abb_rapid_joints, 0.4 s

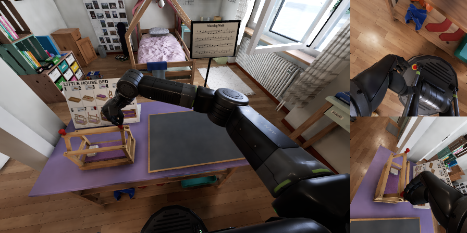R joints 81 0 -78 75 77 -61 1, 463 181 1022, 1 0 -100, 31 95 0, 0, tips 16 39 124, 21 54 126, 4 53 124, -12 74 121, -28 75 109. L joints -33 19 -3 71 56 -31 36, 68 259 510, -6 -76 -65, -42 -57 71, 60, tips 15 -9 124, 21 -84 126, 4 -84 125, -12 -85 122, -28 -87 109. Torso joints 345. Base. Head -8 46. Camera 74 -9 1438, 68 -10 -73, -14 -99 0
T_ROB_R: MoveAbsJ [81.2,0.3,-78.5,75.0,76.9,-61.2,1.0], vmax, fine, tool0;
T_ROB_R: g_MoveTo 0.0;
T_ROB_R: Set_thumb [16.0,38.7,124.3];
T_ROB_R: Set_index [20.6,54.0,125.6];
T_ROB_R: Set_middle [4.2,52.9,124.4];
T_ROB_R: Set_ring [-12.1,73.6,121.2];
T_ROB_R: Set_little [-27.9,75.1,109.3];
T_ROB_L: MoveAbsJ [-33.4,18.8,-2.9,71.3,56.4,-31.1,35.7], vmax, fine, tool0;
T_ROB_L: g_MoveTo 60.1;
T_ROB_L: Set_thumb [14.8,-9.2,124.2];
T_ROB_L: Set_index [21.0,-84.5,125.7];
T_ROB_L: Set_middle [4.1,-84.2,125.4];
T_ROB_L: Set_ring [-12.4,-84.9,121.6];
T_ROB_L: Set_little [-27.9,-86.9,109.0];
Set_torso [345.1];
Set_base [0.0,0.0,0.0];
Set_head [-8.0,46.0];

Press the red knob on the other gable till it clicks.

T_ROB_R: MoveAbsJ [79.8,0.1,-79.3,74.5,76.2,-60.4,0.7], vmax, fine, tool0;
T_ROB_R: g_MoveTo 1.1;
T_ROB_R: Set_thumb [14.7,42.4,123.8];
T_ROB_R: Set_index [21.7,55.6,125.1];
T_ROB_R: Set_middle [3.3,58.0,126.9];
T_ROB_R: Set_ring [-12.5,74.2,121.4];
T_ROB_R: Set_little [-27.8,75.3,109.3];
T_ROB_L: MoveAbsJ [-33.4,18.8,-2.9,71.3,56.4,-31.2,35.7], vmax, fine, tool0;
T_ROB_L: g_MoveTo 60.4;
T_ROB_L: Set_thumb [14.8,-8.9,124.2];
T_ROB_L: Set_index [21.0,-84.3,125.6];
T_ROB_L: Set_middle [4.1,-84.0,125.4];
T_ROB_L: Set_ring [-12.5,-84.7,121.6];
